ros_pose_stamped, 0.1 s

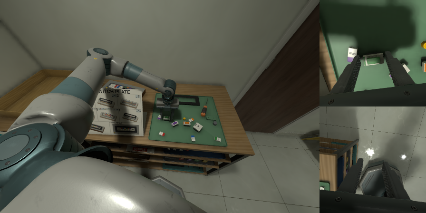R 405 -498 240, 0 1 -100, -94 -35 -1, 44. L 529 189 35, 0 0 -100, 40 -92 0, 58. Base. Head 27 50. Camera 123 33 665, 57 29 -77, 45 -89 0
right_pose: {position: {x: 0.4049, y: -0.4979, z: 0.2404}, orientation: {x: -0.821, y: 0.571, z: 0.000, w: 0.003}}
right_gripper: {position: 0.0445}
left_pose: {position: {x: 0.5290, y: 0.1894, z: 0.0353}, orientation: {x: -0.979, y: -0.202, z: 0.000, w: 0.001}}
left_gripper: {position: 0.0575}
base: {forward: 0.0000, left: 0.0000, turn_left: 0.000}
head: {pan: 0.471, tilt: 0.871}

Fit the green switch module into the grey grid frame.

right_pose: {position: {x: 0.4050, y: -0.4977, z: 0.2404}, orientation: {x: -0.821, y: 0.571, z: 0.000, w: 0.003}}
left_pose: {position: {x: 0.5295, y: 0.1895, z: 0.0355}, orientation: {x: -0.979, y: -0.202, z: 0.000, w: 0.001}}
left_gripper: {position: 0.0176}
base: {forward: 0.0000, left: -0.0001, turn_left: 0.000}
